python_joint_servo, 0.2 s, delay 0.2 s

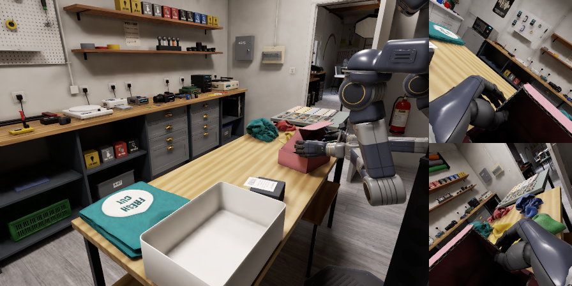R joints -16 -32 -2 113 -91 -26 170, 430 -171 932, 85 45 -27, 49 -86 10, 0, tips 16 39 124, 21 54 126, 4 52 124, -13 48 122, -28 50 110. L joints 3 -21 -51 102 -97 -66 164, 402 48 940, 92 -29 -27, -33 -94 -10, 11, tips 16 -35 124, 22 -62 126, 4 -60 125, -13 -56 121, -27 -57 109. Torso joints 615. Base. Camera -312 983 1336, 80 -50 -33, -53 -85 -1
right.servo_j([-0.277, -0.563, -0.028, 1.965, -1.588, -0.457, 2.970])
right.gripper.move(0.000)
right.move_thumb(0.016, 0.039, 0.124)
right.move_index(0.021, 0.054, 0.126)
right.move_middle(0.004, 0.052, 0.124)
right.move_ring(-0.013, 0.048, 0.122)
right.move_little(-0.028, 0.050, 0.110)
left.servo_j([0.050, -0.365, -0.888, 1.774, -1.699, -1.154, 2.866])
left.gripper.move(0.011)
left.move_thumb(0.016, -0.035, 0.124)
left.move_index(0.022, -0.062, 0.126)
left.move_middle(0.004, -0.060, 0.125)
left.move_ring(-0.013, -0.056, 0.121)
left.move_little(-0.027, -0.057, 0.109)
torso.move(0.615)
base.move(0.000, 0.000, 0.000)

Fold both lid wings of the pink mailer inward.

right.servo_j([-0.278, -0.563, -0.028, 1.963, -1.586, -0.448, 2.970])
right.move_thumb(0.014, 0.055, 0.117)
right.move_index(0.020, 0.040, 0.120)
right.move_middle(0.004, 0.049, 0.123)
left.servo_j([-0.065, -0.557, -0.695, 2.011, -1.729, -1.006, 2.761])
left.gripper.move(0.041)
left.move_thumb(0.015, -0.014, 0.124)
left.move_index(0.021, -0.078, 0.125)
left.move_middle(0.004, -0.078, 0.125)
left.move_ring(-0.013, -0.078, 0.122)
left.move_little(-0.027, -0.079, 0.109)
